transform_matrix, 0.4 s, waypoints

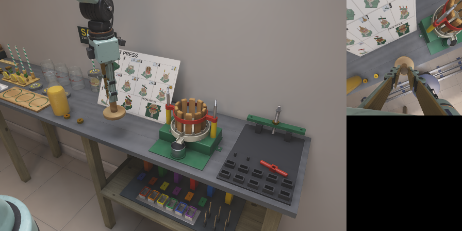R 652 105 203, 1 2 -100, -53 -85 -2, 27. Camera -55 -586 737, 72 41 -56, 48 -88 -2
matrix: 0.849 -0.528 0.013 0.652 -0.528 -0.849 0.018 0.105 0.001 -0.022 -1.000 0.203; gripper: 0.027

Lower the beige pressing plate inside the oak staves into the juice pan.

matrix: 0.827 -0.563 -0.001 0.655 -0.563 -0.827 0.002 -0.037 -0.002 -0.002 -1.000 0.252; gripper: 0.024
